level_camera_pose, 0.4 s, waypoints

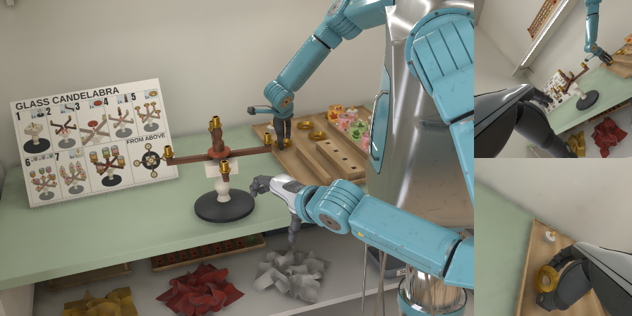R 88 743 1620, 0 100 0, 25 0 97, 53, tips 15 13 124, 24 82 125, 6 82 125. L 30 590 949, -31 84 44, 49 54 -68, 96, tips 15 12 123, 21 -106 124, 4 -106 125. Base. Camera 763, -3 44 90, 100 8 0
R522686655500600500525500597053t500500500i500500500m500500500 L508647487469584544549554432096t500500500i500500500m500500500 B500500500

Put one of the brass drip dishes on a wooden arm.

R522684655500600500525500597039t501506499i499495500m500496500 L507647487
